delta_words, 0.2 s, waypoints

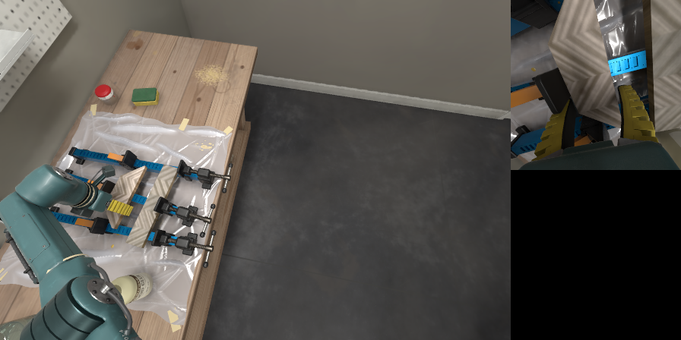R -439 663 134, 0 100 0, 96 0 -29, 71. Base. Camera 725, 0 93 36, 100 0 0

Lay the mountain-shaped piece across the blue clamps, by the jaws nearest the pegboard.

R right 0 tipaway 0 open 7
